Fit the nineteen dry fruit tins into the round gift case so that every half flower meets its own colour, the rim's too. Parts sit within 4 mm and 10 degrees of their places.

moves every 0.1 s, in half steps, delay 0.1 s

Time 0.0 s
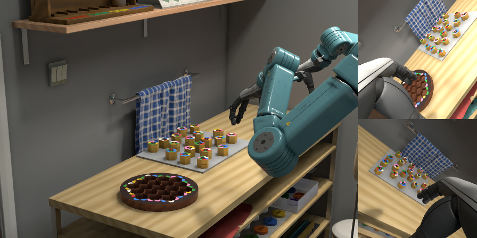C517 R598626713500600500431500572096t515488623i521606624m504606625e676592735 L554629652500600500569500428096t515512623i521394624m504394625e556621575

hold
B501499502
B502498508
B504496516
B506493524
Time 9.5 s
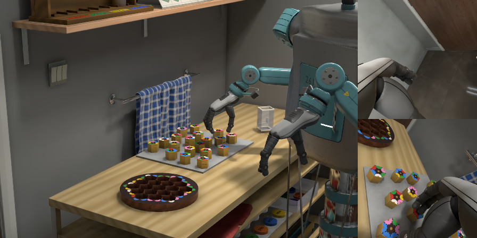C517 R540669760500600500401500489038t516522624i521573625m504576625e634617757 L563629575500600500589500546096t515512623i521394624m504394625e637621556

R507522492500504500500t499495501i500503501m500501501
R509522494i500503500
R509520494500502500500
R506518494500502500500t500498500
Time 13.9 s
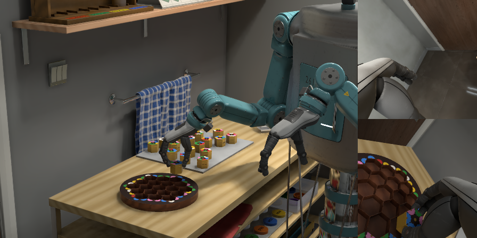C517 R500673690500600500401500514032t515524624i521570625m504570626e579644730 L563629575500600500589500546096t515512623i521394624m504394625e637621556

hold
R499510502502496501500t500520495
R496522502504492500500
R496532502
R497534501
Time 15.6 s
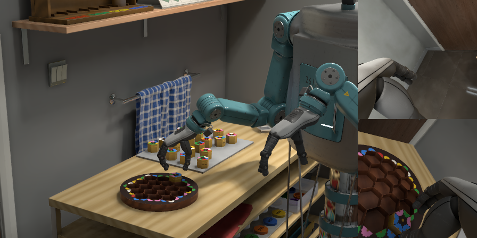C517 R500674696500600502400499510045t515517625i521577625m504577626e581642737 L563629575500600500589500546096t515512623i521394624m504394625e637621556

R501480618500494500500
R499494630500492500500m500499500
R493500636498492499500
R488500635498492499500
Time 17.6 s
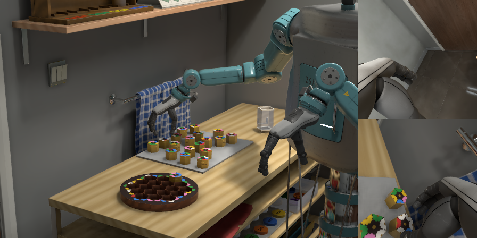C517 R488676778501600500400501493045t515517625i521577625m504576626e582615778 L563629575500600500589500546096t515512623i521394624m504394625e637621556

R501526498t500502500i500498500m500498500
R501532498t501505500
R500530500t500502500m500497500
R500524500t500505500i500495500m500494500
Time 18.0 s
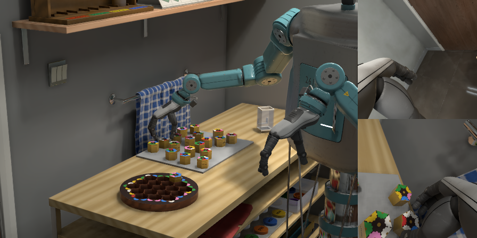C517 R488681778501600500400501494041t515519625i521575625m504575626e582617776 L563629575500600500589500546096t515512623i521394624m504394625e637621556

R502514501t500505500
R500506500i500495500m500494500
R500502500t500499500i500495500m501500500
Rt500505499i500498500m501498499
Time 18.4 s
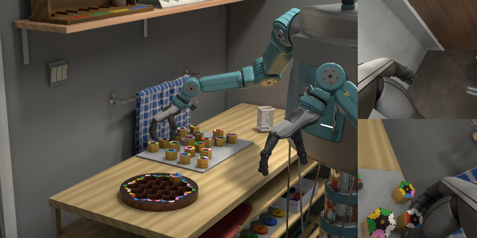C517 R488683778500600500400500494034t515521625i521571625m504570626e581618775 L563629575500600500589500546096t515512623i521394624m504394625e637621556

R500500500t501513497i500494498m500496498
R500490500t502521495i500490497m500493498
R500478500t502521495i500489497m500493498
R500456500m500492498
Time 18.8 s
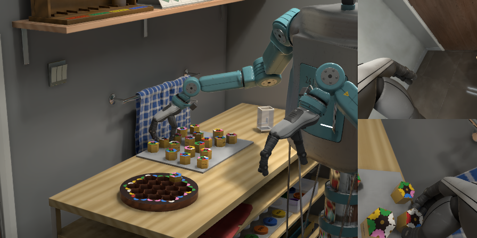C517 R488681778500600500400500494032t515523624i521570625m504570625e582617776 L563629575500600500589500546096t515512623i521394624m504394625e637621556

R501440498i499488497
R500436484500502500500
R500444465
R502460436500504500500
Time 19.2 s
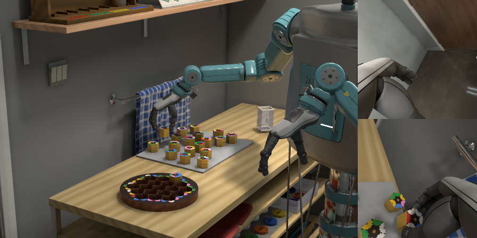C517 R488669775500600500400500495032t515523624i520570625m504570626e584614779 L563629575500600500589500546096t515512623i521394624m504394625e637621556

R501476409500504500500
R501490386500506500500
R501498374500506500500
R502500368499506502500
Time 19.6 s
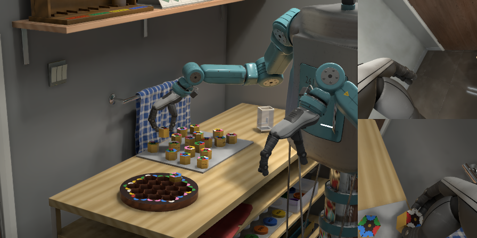C517 R488666756500600501400500498032t515523624i520570625m504570626e583618776 L563629575500600500589500546096t515512623i521394624m504394625e637621556

R504500369497506501500
R504500369498506499500
R501500370498506499500
R501500370500506500500
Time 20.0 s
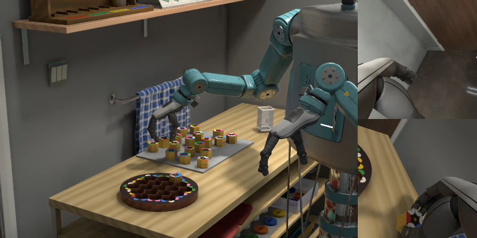C517 R489666728500600500400500503032t515523624i520570625m504570626e577627765 L563629575500600500589500546096t515512623i521394624m504394625e637621556

R502500368500506500500
R504500369500506500500
R504500369498506499500
R504500369498506499500
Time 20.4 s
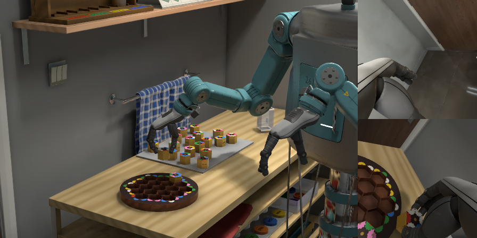C517 R490666700500600500400500508032t515523624i520570625m504570626e568636747 L563629575500600500589500546096t515512623i521394624m504394625e637621556

R503500371500506500500
R501508382499506502500
R502520396499504502500
R503532422500502500500t500520495e486496450
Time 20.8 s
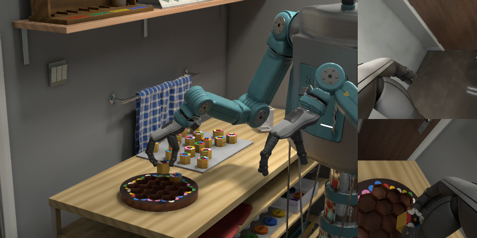C517 R490668674500600500401500513032t515523624i520570625m504570626e562640725 L563629575500600500589500546096t515512623i521394624m504394625e637621556

R502536450500502500500e482492480
R501524479e489494496
R501510494e497498501
hold
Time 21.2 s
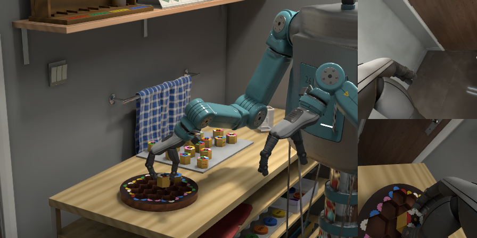C517 R490673664500600500401500514032t515523624i520570625m504570626e559639718 L563629575500600500589500546096t515512623i521394624m504394625e637621556

hold
hold
R499510502503498499500
R499520502507496500500
R500528500
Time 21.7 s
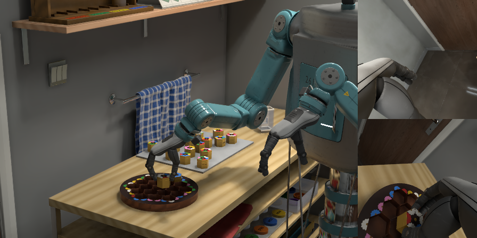C517 R490674665500600501401500513032t515523624i520570625m504570626e559639718 L563629575500600500589500546096t515512623i521394624m504394625e637621556

R500532500503500499500
R500534500
R500530500t501515496i500491498m501494498
R500520500t500505499i500497499m500498499
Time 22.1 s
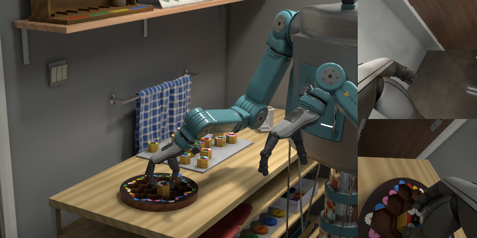C517 R490682665501600504401500512032t515523624i520570625m504570626e560639717 L563629575500600500589500546096t515512623i521394624m504394625e637621556

R500510500t500499500i500501500m500501500
R500504500t500499500i500502500
R500500500t500499500i500502500m500502500
R500488500t500498500i500502500m500503500
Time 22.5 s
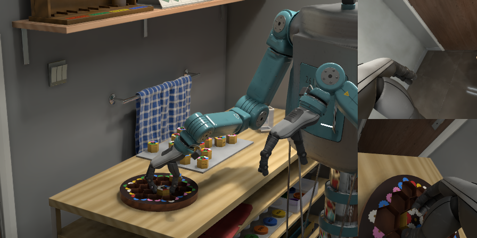C517 R490684665500600504401500512036t515521624i521572625m504571626e561639717 L563629575500600500589500546096t515512623i521394624m504394625e637621556

R501472503t500495500i500505500m500506500
R501454517500496500500t500496500
R503446537500494500500i500503500m500503500
R506452567500490500500
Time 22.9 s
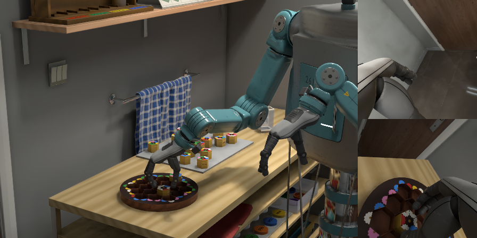C517 R491677667500600504401500511045t514517624i521576625m504577626e560639721 L563629575500600500589500546096t515512623i521394624m504394625e637621556

R510466592501486498500t501500500
R511482617503482499500e518482621
R513494629503480499500
R514500635501478498500
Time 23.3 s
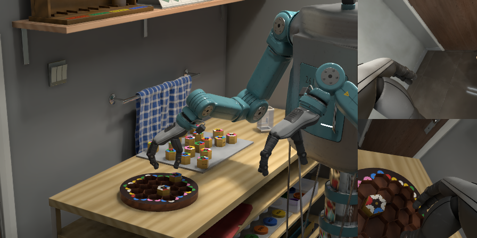C517 R493670688500600505400500500045t515517624i521577625m504577626e564635745 L563629575500600500589500546096t515512623i521394624m504394625e637621556

R514500635501478498500
R514500635502478501500
R513500634502480501500
R514500635503480499500
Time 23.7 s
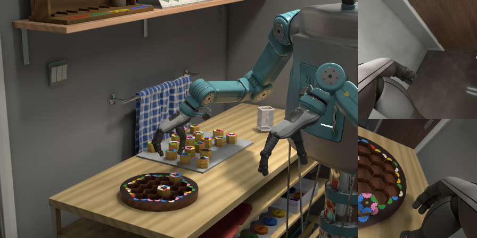C517 R495670713499600505401500485045t515517624i521577625m504577626e572625766 L563629575500600500589500546096t515512623i521394624m504394625e637621556

R514502635503478499500
R514502635500478500500
R514500635500480500500
R514500635503480499500e532428536
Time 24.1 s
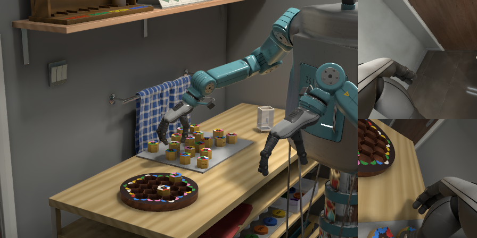C517 R499670745498600506405500468045t515517624i521577625m504577626e584600787 L563629575500600500589500546096t515512623i521394624m504394625e637621556

R513500637503480499500e537466516
R512500638502480501500e542510497
R514500635502478501500e532536486
R516502631502478501500e508534486
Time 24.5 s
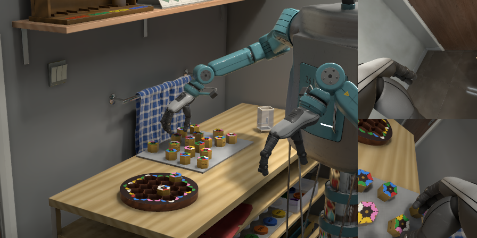C517 R501670775497600506411500455045t515517624i521577625m504577626e591599787 L563629575500600500589500546096t515512623i521394624m504394625e637621556

R515502630502478501500
R513508622503478499500
R510518607503482499500
R508526580502486501500
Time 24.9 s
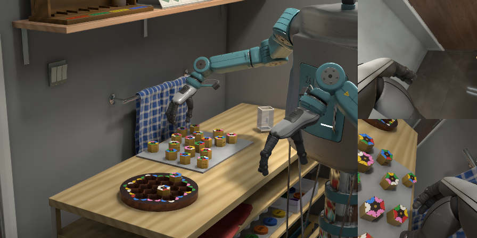C517 R504671801495600506419500441045t515517624i521577625m504577626e584603785 L563629575500600500589500546096t515512623i521394624m504394625e637621556

R507530551
R503520525503496499500
hold
R501500503
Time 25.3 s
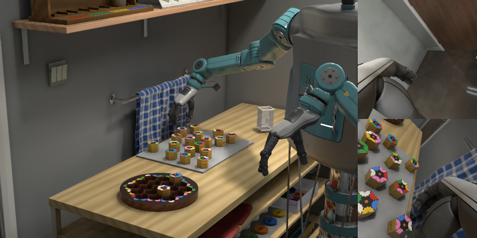C517 R505676810494600506422499437045t515517624i521577625m504577626e576604784 L563629575500600500589500546096t515512623i521394624m504394625e637621556

hold
hold
R500514500
R500526500t500502500i501498500m500497499
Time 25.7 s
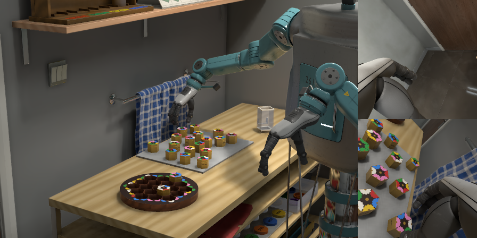C517 R506676811495600506422500437045t515517624i521577625m504577626e576605783 L563629575500600500589500546096t515512623i521394624m504394625e637621556

R500534500t500505499i500498500
R500532500t500502500i500499500
R501524498t500504500i500496500m500495500
R500514500t500503500
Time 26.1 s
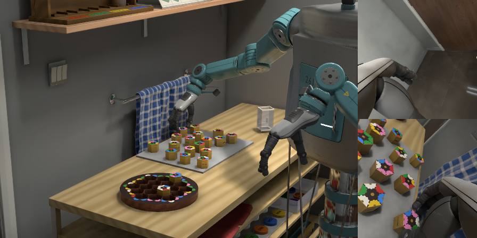C517 R506683810495600506422500437040t515520624i521575625m504574625e572608781 L563629575500600500589500546096t515512623i521394624m504394625e637621556

Rt500504500i500496500m500496500
Rt500499500i500496500m501500500
Ri500496500
Rt500506499i500497500m500498500
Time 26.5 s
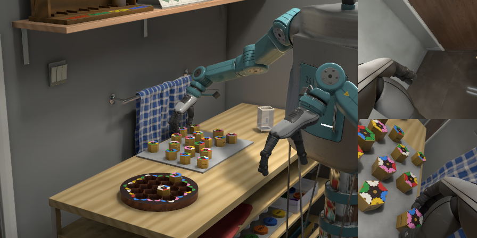C517 R505684810495600506422500437036t515521624i521571625m504571625e571608780 L563629575500600500589500546096t515512623i521394624m504394625e637621556

R500490500t501515497i500494499m500495499
R500476500t502522495i500490497m500493498
R500456500t501519495
R500440496t501519496i499488497m500492498
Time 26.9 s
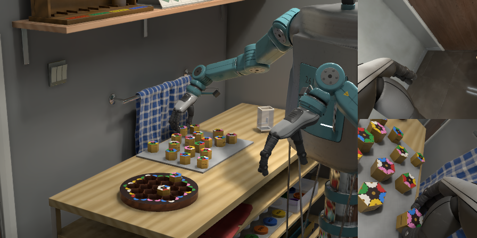C517 R506680810495600507422500437032t516523624i521570625m504571625e575606783 L563629575500600500589500546096t515512623i521394624m504394625e637621556

R501436482502498501500e546468528
R498444464
R498462433500498500500t501519495
R497478405498496499500
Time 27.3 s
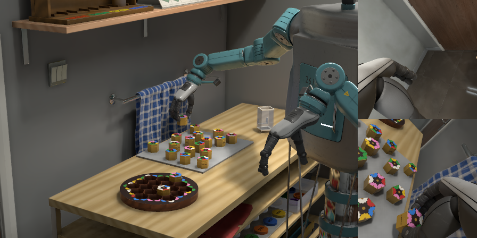C517 R505669807494600508423501436032t515523624i521570625m504570625e583601786 L563629575500600500589500546096t515512623i521394624m504394625e637621556

R497490381498494499500
R498498368499494502500e527492505
R497500362499494502500e518506497
R497500362497494501500e505518491
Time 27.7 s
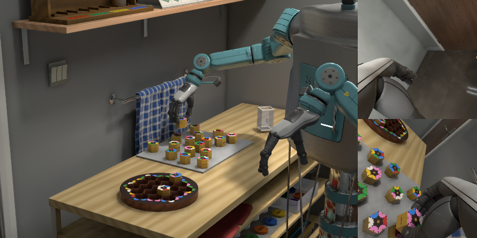C517 R505666780494600508425501434032t515523624i521570625m504570625e592600787 L563629575500600500589500546096t515512623i521394624m504394625e637621556

R494498363497494501500e490514494
R497500362498492499500
R497498362
R497498362498494499500
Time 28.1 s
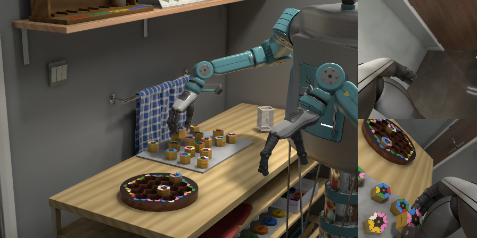C517 R504666754494600507428501430032t515523624i521570625m504570625e589601787 L563629575500600500589500546096t515512623i521394624m504394625e637621556

R496498364497494501500
R496500364499494502500e443540470
R496500364500494500500e441554458
R496498364498494499500e439562442
